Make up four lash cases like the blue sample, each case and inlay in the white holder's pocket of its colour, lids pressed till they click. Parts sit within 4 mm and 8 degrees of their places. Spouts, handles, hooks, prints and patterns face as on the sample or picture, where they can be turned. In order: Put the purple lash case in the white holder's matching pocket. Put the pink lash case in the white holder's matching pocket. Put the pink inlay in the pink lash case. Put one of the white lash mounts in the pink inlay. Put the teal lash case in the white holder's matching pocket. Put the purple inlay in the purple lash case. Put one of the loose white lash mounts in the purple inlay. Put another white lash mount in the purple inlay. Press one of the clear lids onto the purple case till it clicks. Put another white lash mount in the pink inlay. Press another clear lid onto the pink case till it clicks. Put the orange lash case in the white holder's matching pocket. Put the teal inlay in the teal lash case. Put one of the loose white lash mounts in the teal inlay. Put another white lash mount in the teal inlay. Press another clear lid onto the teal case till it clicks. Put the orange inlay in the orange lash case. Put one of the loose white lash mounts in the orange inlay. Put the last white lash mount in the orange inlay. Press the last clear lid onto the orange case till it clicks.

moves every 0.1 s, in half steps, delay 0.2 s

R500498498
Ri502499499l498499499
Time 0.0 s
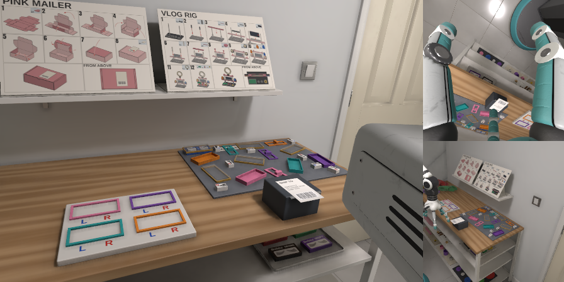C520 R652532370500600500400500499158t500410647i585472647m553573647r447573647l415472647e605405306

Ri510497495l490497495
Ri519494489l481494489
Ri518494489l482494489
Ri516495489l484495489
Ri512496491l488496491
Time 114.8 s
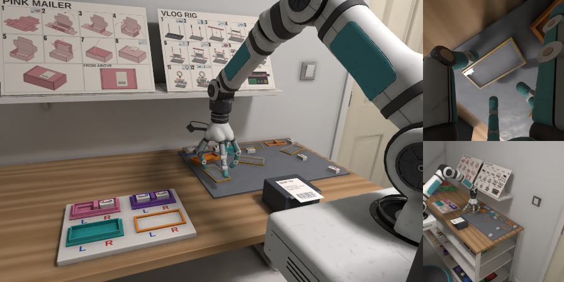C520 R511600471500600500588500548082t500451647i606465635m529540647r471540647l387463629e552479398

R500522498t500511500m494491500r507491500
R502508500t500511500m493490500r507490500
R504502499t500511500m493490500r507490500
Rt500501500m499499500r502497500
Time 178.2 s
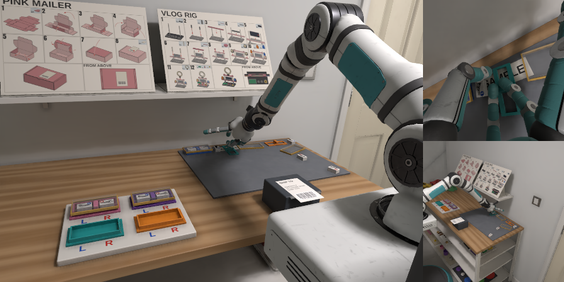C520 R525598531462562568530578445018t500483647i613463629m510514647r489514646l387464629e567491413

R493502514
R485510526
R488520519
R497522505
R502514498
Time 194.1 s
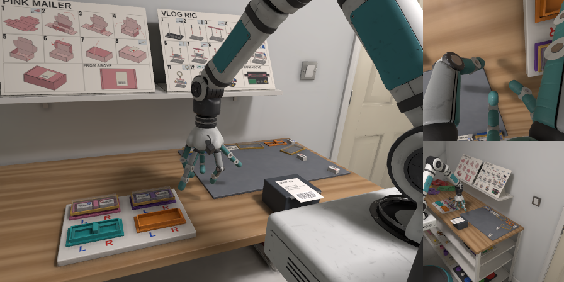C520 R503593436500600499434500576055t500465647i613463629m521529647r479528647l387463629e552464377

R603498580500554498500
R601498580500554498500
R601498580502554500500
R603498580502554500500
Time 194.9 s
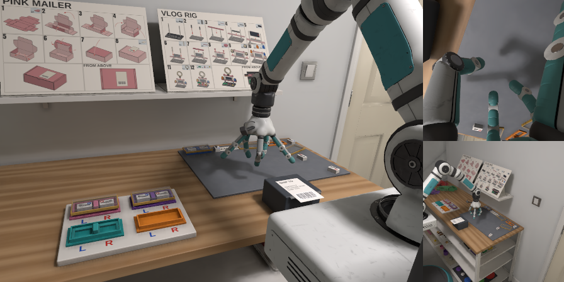C520 R546593471499600500510500599055t500465647i613463629m521529647r479528647l387463629e568468392

R601500580502554500500
R603498578502552500500
R603498578502552500500
R601498580502554500500
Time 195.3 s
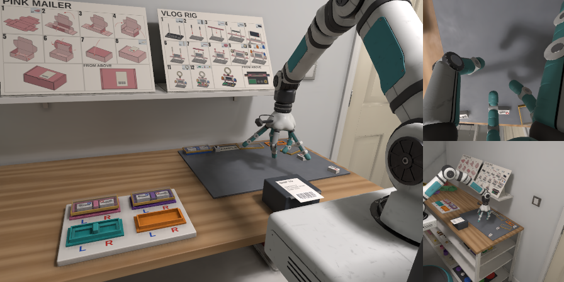C520 R568593489500600500549501587055t500465647i613463629m521529647r479528647l387463629e577474402

R599502579502554498500
R596508575500552498500
R581520562502542500500
R552532540502528500500
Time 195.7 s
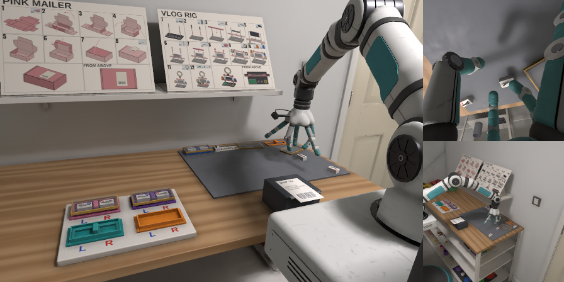C520 R590593506500600499579500561055t500465647i613463629m521529647r479528647l387463629e586486412

R525532519502514500500
hold
R502502500
hold
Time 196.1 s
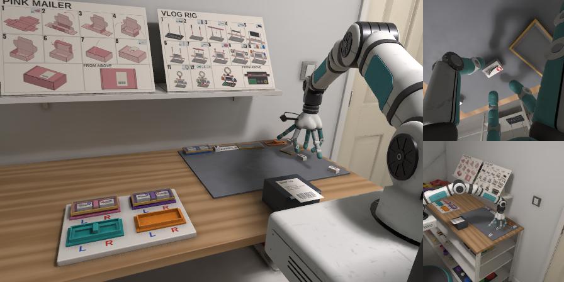C520 R600600514500600499589501545055t500465647i613463629m521529647r479528647l387463629e592499419

hold
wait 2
R497496497
hold
R497498497
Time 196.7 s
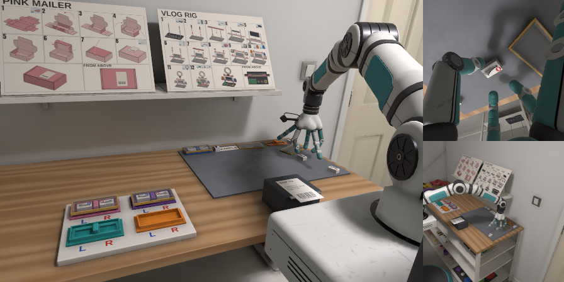C520 R600600514500600500589500546055t500465647i613463629m521529647r479528647l387463629e592499419

hold
R500498498
R500498498t500502500m499499500r501499500
R499514496t500506500m497496500r503496500
R499530494500502500500t500509500m495493500r505493500
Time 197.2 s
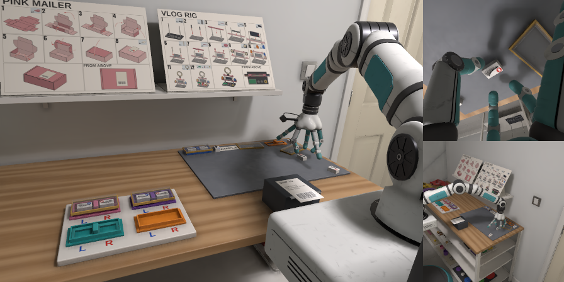C520 R599600514500600500589500546055t500465647i613463629m521529647r479528647l387463629e592499419

R499530494t500510500m494492500r506491500
R499518496t500511500m493491500r507491500
R500508498t500511500m493490500r507491500
R500502498t500507500m493490500r507490500
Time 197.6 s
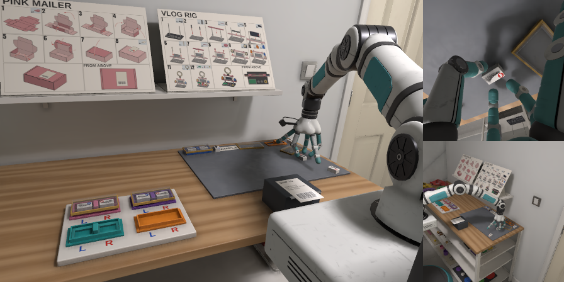C520 R599605513500600500589500545040t500473647i613463629m517523647r483523647l387463629e592501420

Rt500506499m497495499r504495499
Rt500504498m499498498r501498498
Rt500505497i497501502r501498497l503501502
Rt500505497i496501504m499498498l504502504
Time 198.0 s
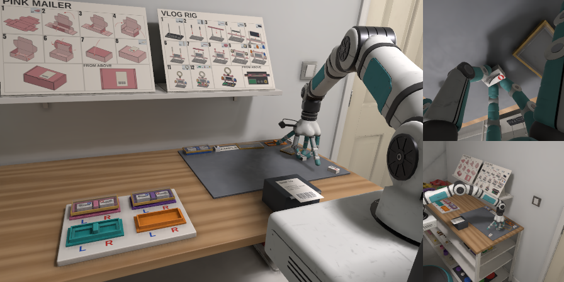C520 R599606513500600500589500545022t500481648i613463629m511515648r489515648l387463629e592501420

R500496498i496501504l504502504
R500482498i494502505l506502505
R500462498i497501503r500496499l503501502
R492438491500498500500
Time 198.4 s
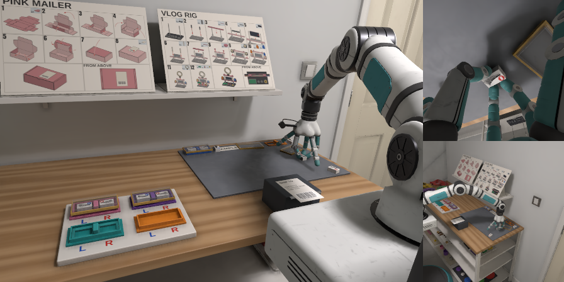C520 R599606513500600500589500545023t500482647i610464632m511516647r489516647l390464632e592501420

R479420480500494500500m499497499l502501502
R449428456500486500500m500496499l504501503
R420452431500478500500
R403476419500474500500l501500500
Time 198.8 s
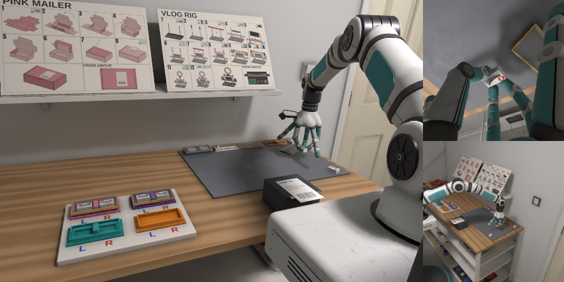C520 R597594512500600500588500547023t500482647i605466636m511517647r488516647l394466635e591494417

R398490416498472500500l501500500
R400496415498472500500
R400498417500472500500
R400498417500472500500
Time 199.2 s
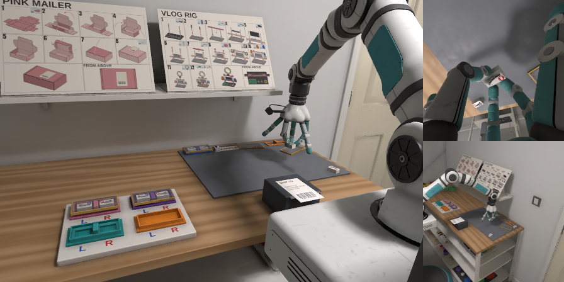C520 R578588496500600500578500562023t500482647i605466636m511516647r489516647l398467637e582478406

R400498415498472500500
R402498417498474500500
R402498417498474502500
R402498417498472502500
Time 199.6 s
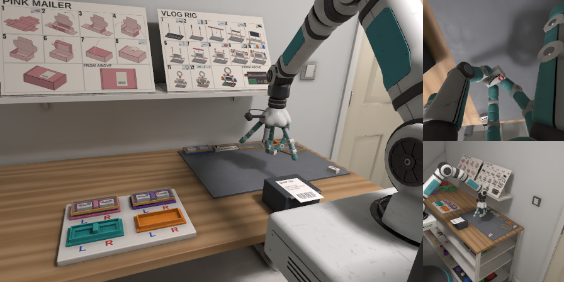C520 R556588478501600500564499577023t500482647i605466636m511516647r489516647l398467638e573469395

R402498417500472500500
R402498417500472500500
R402498417498472502500
R402498417498472502500
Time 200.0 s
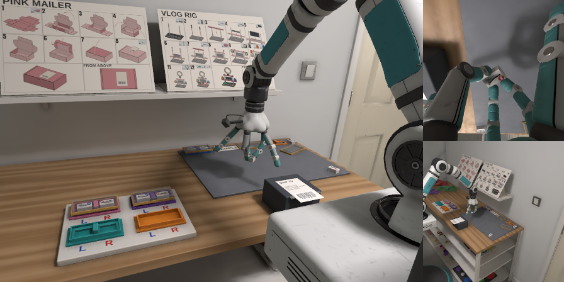C520 R534588461501600501547499588023t500482647i605466636m511516647r489516647l398467638e566463386

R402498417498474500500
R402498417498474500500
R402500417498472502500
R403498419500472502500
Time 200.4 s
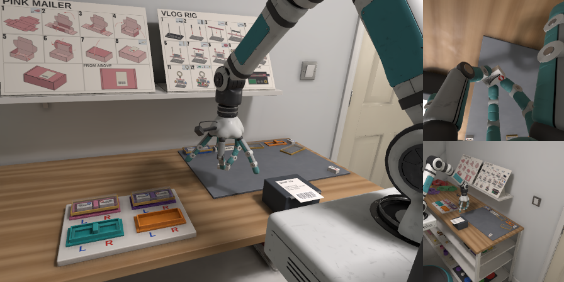C520 R512588443501600500528499596023t500482647i605466636m511516647r489516647l398467638e558461378

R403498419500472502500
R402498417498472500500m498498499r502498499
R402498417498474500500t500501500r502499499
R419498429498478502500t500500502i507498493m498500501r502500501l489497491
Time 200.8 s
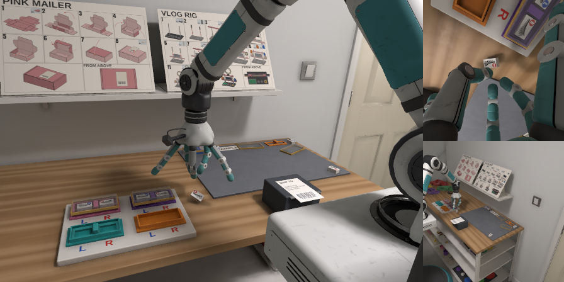C520 R491588425500600501507499600017t500485645i605466636m511514646r489513646l398467638e550462371

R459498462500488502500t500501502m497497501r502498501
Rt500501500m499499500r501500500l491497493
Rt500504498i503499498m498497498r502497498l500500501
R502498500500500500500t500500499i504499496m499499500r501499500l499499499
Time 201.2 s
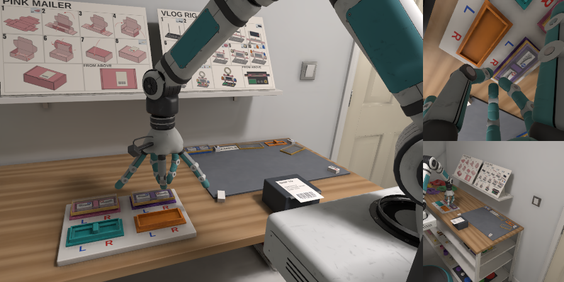C520 R474588412501600501492499600015t500486647i607465634m509513647r491513647l391465632e542464367

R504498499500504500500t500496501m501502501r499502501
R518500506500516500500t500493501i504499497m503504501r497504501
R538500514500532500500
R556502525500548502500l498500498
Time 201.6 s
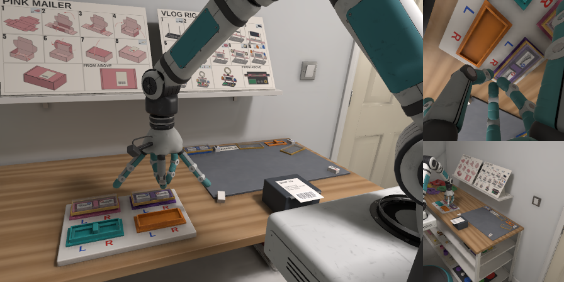C520 R474588412501600501493499600012t500487646i610464631m508511647r492511646l390464632e542464367

R570504532500562502500
R577506536500570500500
R578504538500574500500l498499498
R580506538500574500500
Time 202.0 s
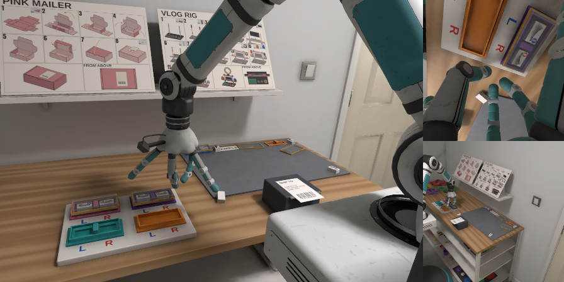C520 R485589417500600500526500597021t500481646i613464629m511515647r489515647l392465634e547462368

R579506536500574500500
R577508535500570500500
R570510532500564500500
R553514525500548500500
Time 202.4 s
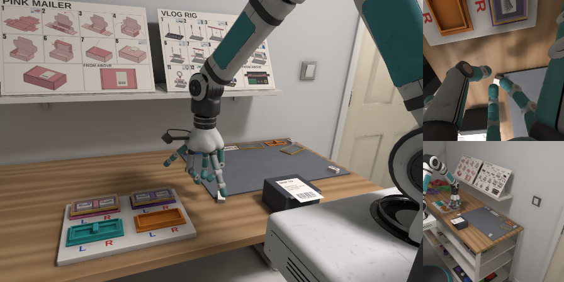C520 R501591425500600500573500568021t500481646i613464629m511515647r489515647l393465635e554459371

R534518515500530500500
R516512507502514500500
R506502501
hold
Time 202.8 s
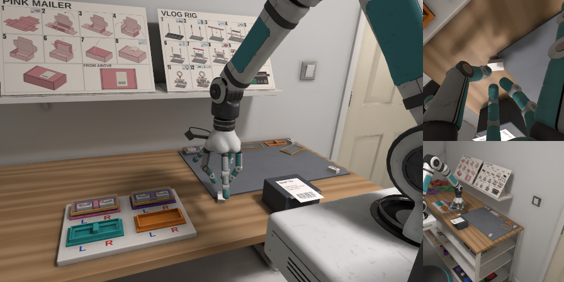C520 R513594431499600499593501537021t500481646i613464629m511515647r489515647l393465635e558459374

hold
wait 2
R504500499
hold
R504498499
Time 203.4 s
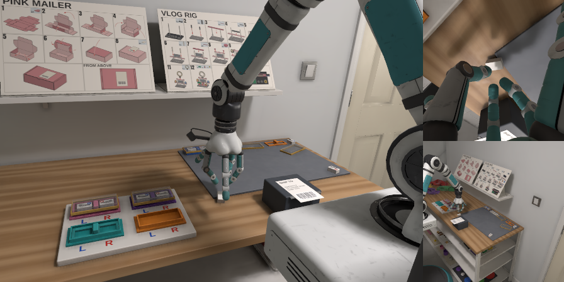C520 R513594431500600500593500536021t500481646i613464629m511515647r489515647l393465635e558460374

hold
R504498499
hold
R504498499500508500500t500496500m502503500r498503500
R504498499500520500500t500493500m504506500r496506500
R504504501500534500500t500492500m505507500r495507500
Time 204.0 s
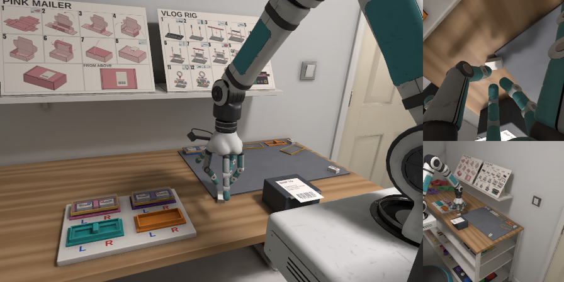C520 R513595431500600500593500536021t500481646i613464629m511515647r489515647l393465635e558460374

R504512501500544500500
R504524501500538500500
R504534499500522500500
R504530499500510500500
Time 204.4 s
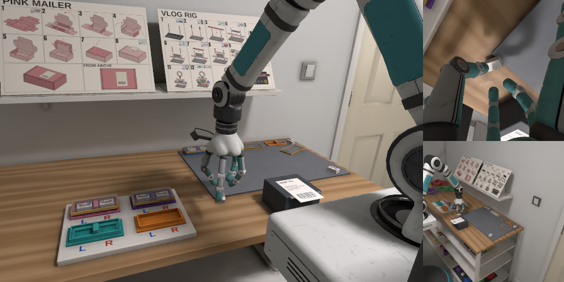C520 R514596431500600500599500514036t500473646i613464629m515521647r485521647l393465635e557460375

hold
hold
hold
R502500498
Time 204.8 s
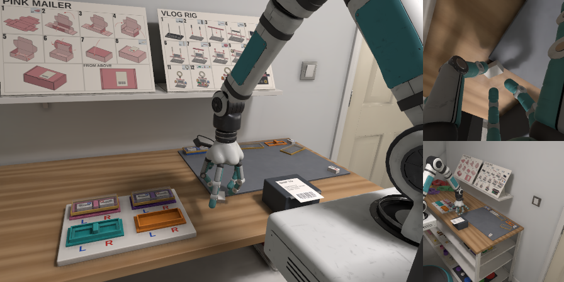C520 R514602431500600500600500503039t500473646i613464629m516522647r484522647l393465635e555462378

R502508498
R502516500
R502522500
R502524500
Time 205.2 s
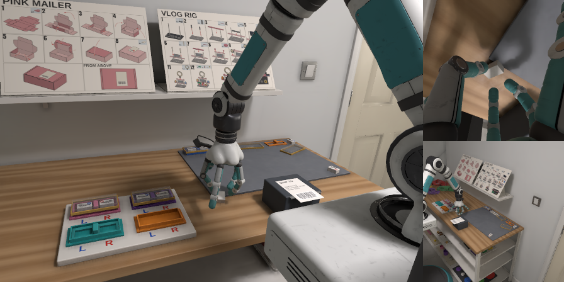C520 R514602431500600500600500503039t500473646i613464629m516522647r484522647l393465635e555463378

R502518498
R502510498
R502502500
hold
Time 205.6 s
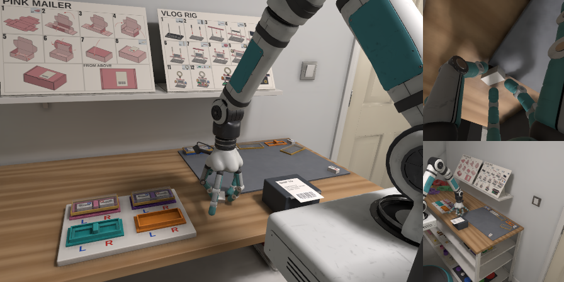C520 R514608431500600500600500503039t500473646i613464629m516522647r484522647l393465635e553465381

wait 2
Rt500503500m498497500r502497500l494498495
Rt500507500m496494500r504494500
Rt500510500m494491500r506492500
Rt500511500m493491500r507491500
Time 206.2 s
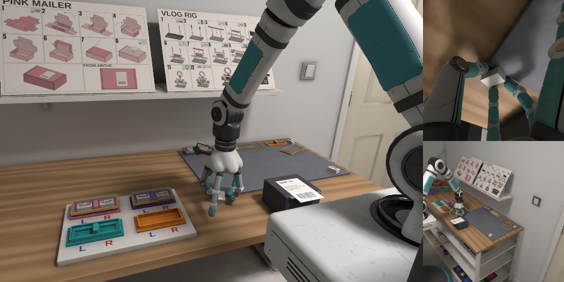C520 R514608431500600500600500503036t500474646i613464629m515521647r485521647l392464633e553465381

Rt500502499i499500501m498497499r502497499
Rt500502498i495501504m499498498r501498498l501500501
Ri494502505r500498497l502501502
Rt500506498i494502505m498496498r502496498l503501503
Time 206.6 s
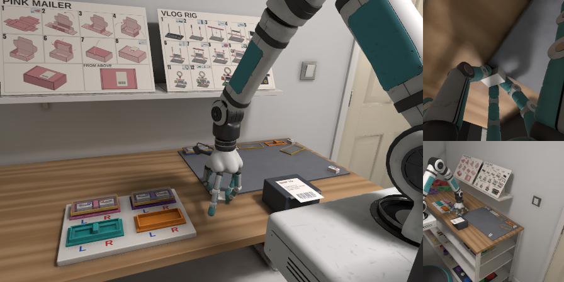C520 R514608431500600500600500503022t500480647i613464629m511516648r489516648l389464631e553465381

Ri495502504
Ri495501504l502501502
hold
hold
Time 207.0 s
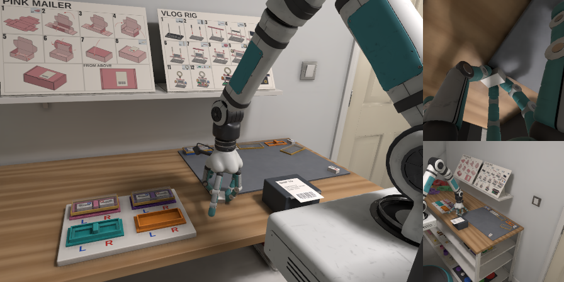C520 R514608431500600500600500503022t500481647i606466635m511515647r489515647l392465634e553465381

R499474506500496500500i498501501m499496499r501496499l501500501
R496452517500490500500
R485460544500480502500
R476484567498470500500
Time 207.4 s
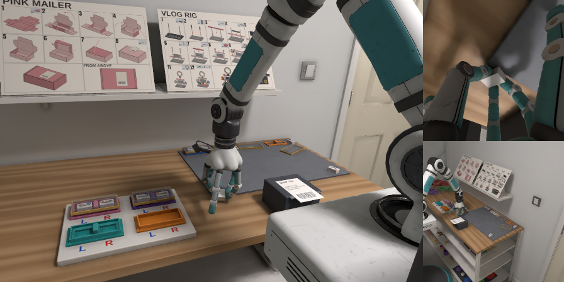C520 R513605432500600500600500505022t500481647i602467638m511515647r489515647l393465634e553465381

R470498580500464500500
R472506578500464500500
R483520553500474500500
R493532526500486502500
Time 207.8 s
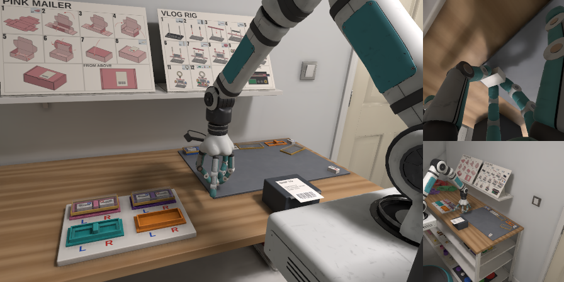C520 R508602447500600500596500527022t500481647i602467638m511515647r489515647l393465635e552468385

R500524508
hold
R502498500502500500500m500495498r500496498
hold
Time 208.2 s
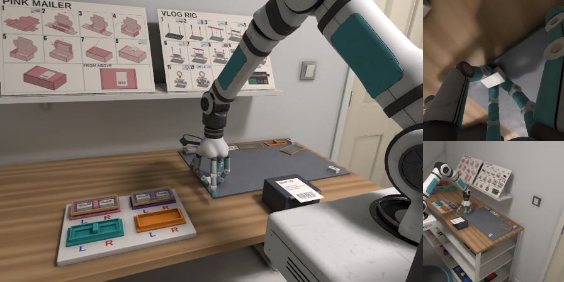C520 R506607452500600499593501536021t500481647i602467638m511515647r490515647l393465635e549475391

hold
Rt500504498m500497499r500497499
Rt500502499m500499500r500499500
Rt500499500m500501500r500501500
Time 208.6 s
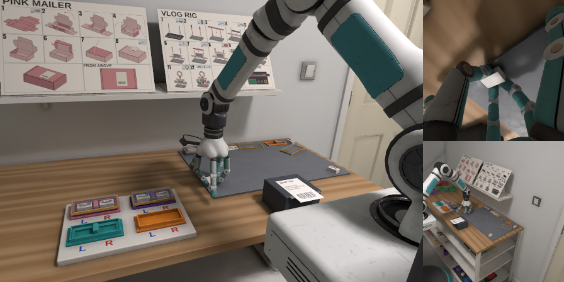C520 R506607452500600500593500537021t500481647i602467638m511515647r489515647l393465635e549475391

Rr499501500
Rt500499500m501501500
Rm501501500r499501500
Rt500497500m502502500r498502500
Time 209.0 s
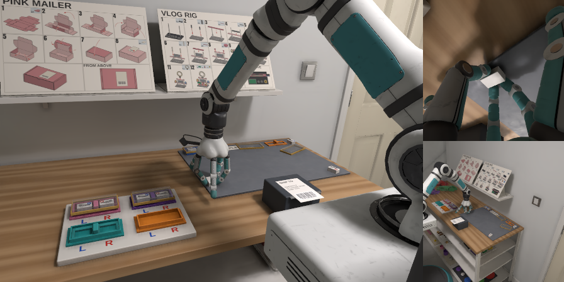C520 R506607452500600500593500536024t500479648i602467638m511516647r489516647l393465635e549475391

Rt500494499i504499498m504505499r496505500l498499498
Rt500495499i507498495l496499497
Ri508497494l495499496
Rt500500499i506498495l496499496
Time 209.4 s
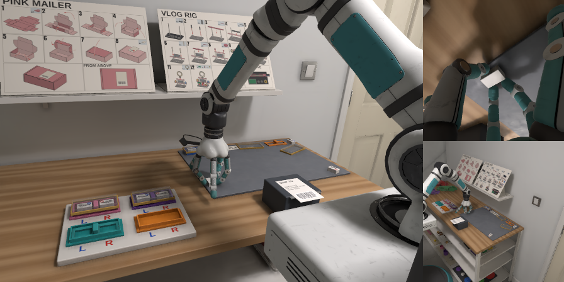C520 R506607452500600500593500536032t500475647i604466636m514519647r487519647l393465634e549475391

Rt500501500i504498496
Ri502499498l498499498
Ri503499497
hold
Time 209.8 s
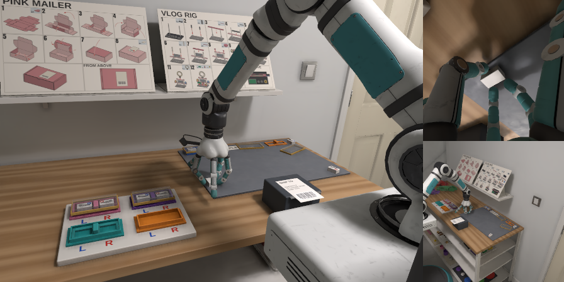C520 R506607452500600500593500536036t500474646i610464632m515521647r485521647l389464630e549475391

R498500498
R495500495
R492498493
R493496495
R493498495
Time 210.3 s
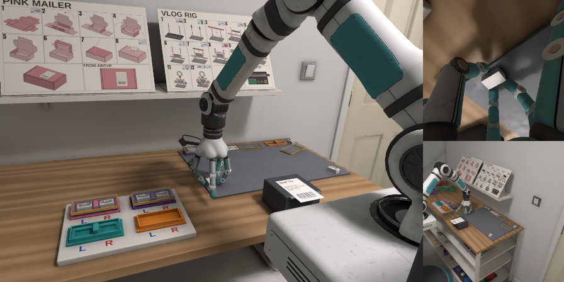C520 R505607452500600500593500536036t500474647i611464631m515521647r485521647l387463629e548475391

R493498495
R493498495
R493498495
R493498495
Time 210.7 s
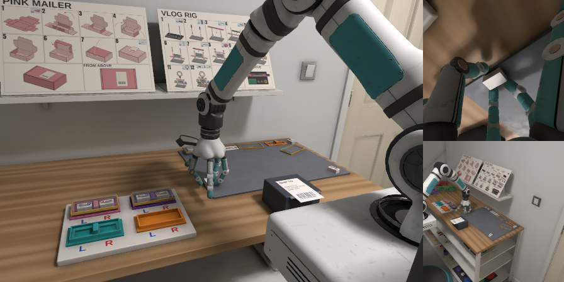C520 R503607451500600500593500536036t500474647i611464631m515521647r485521647l387463629e548475391

R493498495
R493498495
R493498495
R492498493
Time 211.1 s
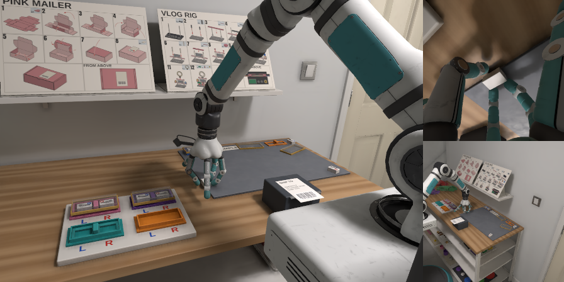C520 R501607451500600500593500537036t500474647i611464631m515521647r485521647l387463629e547475390

R495498495
R497498497
R500496498
R502484500
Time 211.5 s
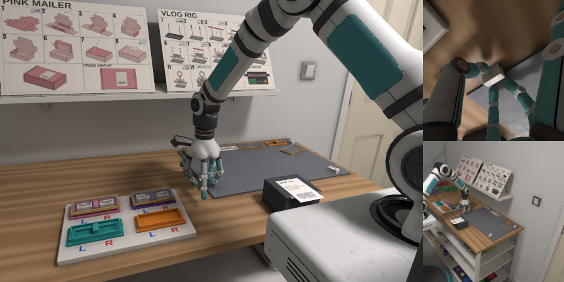C520 R499607450500600500593500536036t500474647i611464631m515521647r485521647l387463629e546476390

R502470500
R495460495
R490458494
R493472495
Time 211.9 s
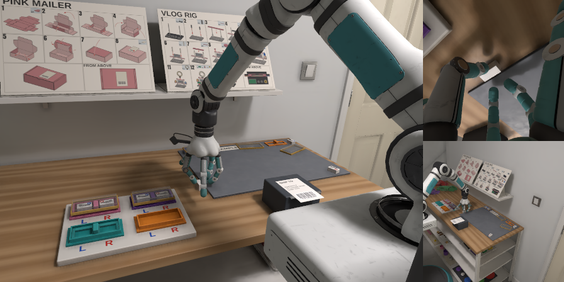C520 R499604450500600500593500536036t500474647i611464631m515521647r485521647l387463629e546474389

hold
hold
hold
R488506492t500502500i501500499m499499500r501498500
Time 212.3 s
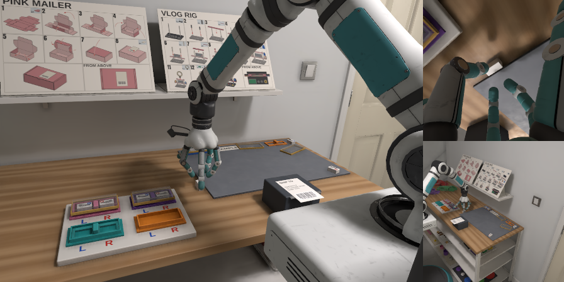C520 R497598449500600500593500537036t500474647i611464630m515521647r485521647l387463629e547472387

R475514487500498500500t500505500m497496500r503495500
R479510488t500505500m495493500
Rt500505500m497496500r503495500
Rt500505500m497496500r504495500
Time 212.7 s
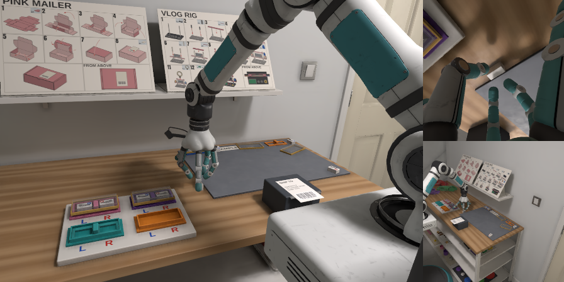C520 R494600448500600500593500537033t500476647i611464631m515520647r486520647l387463629e545473387

Rt500502499m499499499r502498499
Rt500503498i500500499m497496498r502497498l502501502
Rt500502500i503499497m498498500r501499500l500501500
Rt500502499i502499498m499498499r502498499l501500501
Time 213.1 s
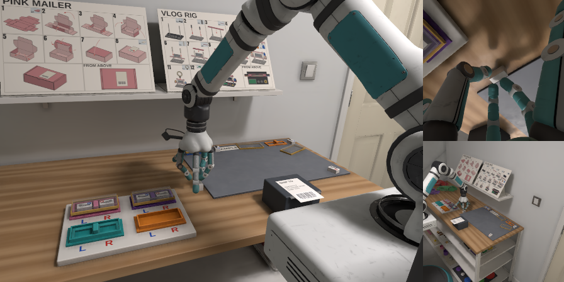C520 R493601447500600500593500537020t500482646i610464632m511515647r490514647l387463629e545474387

Ri501500499l503501502
Rt500500501i503499497m500500501r500500501l499499499
Rt500500501i503499497m500500501r500499500l499500499
Rt500501500i502499498m499499500l502501502
Rt500500501i504499496m500500501r499500500l499500499
Rm500500501
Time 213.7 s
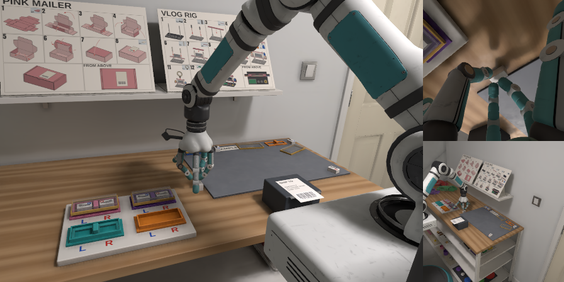C520 R493601447500600500593500537014t500485646i609465633m509512646r491512646l389464631e545474387

Rt500499501
R502500500i502499498
R502510500m500500499r500501500
R502518500
R502518498i504499496
R502510498
